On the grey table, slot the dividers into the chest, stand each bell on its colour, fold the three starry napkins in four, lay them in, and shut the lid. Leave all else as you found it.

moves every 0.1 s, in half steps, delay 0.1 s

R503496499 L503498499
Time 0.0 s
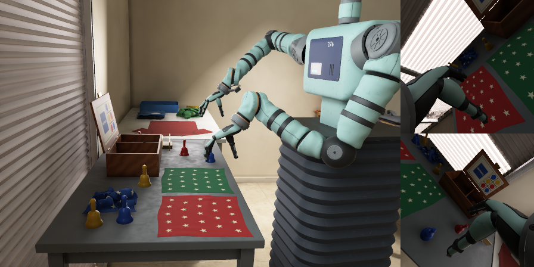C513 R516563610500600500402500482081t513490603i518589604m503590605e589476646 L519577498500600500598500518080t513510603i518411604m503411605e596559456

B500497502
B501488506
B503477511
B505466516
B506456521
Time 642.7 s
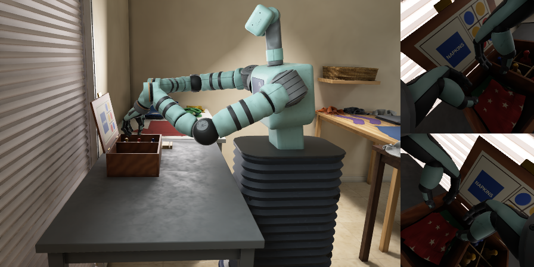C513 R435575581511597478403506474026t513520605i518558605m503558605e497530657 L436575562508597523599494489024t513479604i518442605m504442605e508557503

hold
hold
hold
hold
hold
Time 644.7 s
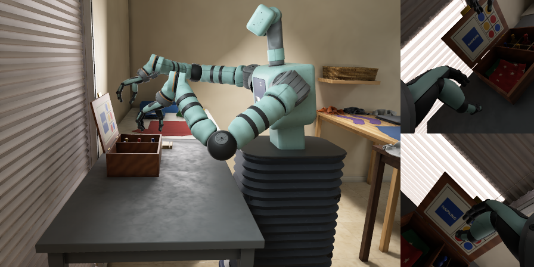C513 R422545586483598487403481485026t513520605i518559605m503558605e496518656 L458564534500599514599502489052t513493604i518428605m504428605e519562478

R479464500504506508500 L546496447496500499500
R477466499504506508500 L546496447496500501500e536504457
R475468501505506506500 L547498450496500501500e540506460
R473470500505504504500 L548498452e542502459
R469470499506504502500 L548500452496500499500e545498457
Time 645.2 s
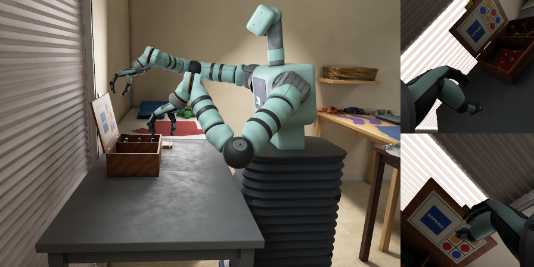C513 R415536586477597493403477489026t513520605i518559605m503558605e494513650 L470563519498599510599503489052t513493604i518428605m504428605e529563465

R465472498504506501500 L550502453e548498459
R459476498503506503500 L548502452497500497500e551500464
R454482498503506503500 L545502455497500497500
R454492498504504499500 L540502464496500499500
R459500498503502497500 L534502473
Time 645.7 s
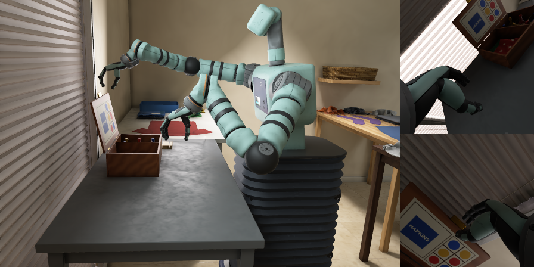C513 R403531585477597498403477493026t513520605i518559605m503558605e491509638 L483565506499600508599502489052t513493604i518428605m504428605e544563454

R467504498501500498500 L522500482
R479504500500500500500 L514498488
R491502503500500500500 L508498496
hold
hold
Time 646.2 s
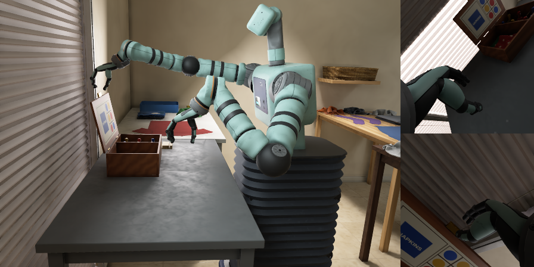C513 R396532585479598499402479492026t513520605i518559605m503558605e490509626 L487565502499600507599502489052t513493604i518428605m504428605e551563450

hold
hold
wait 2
R505498504 L501496504
hold
hold
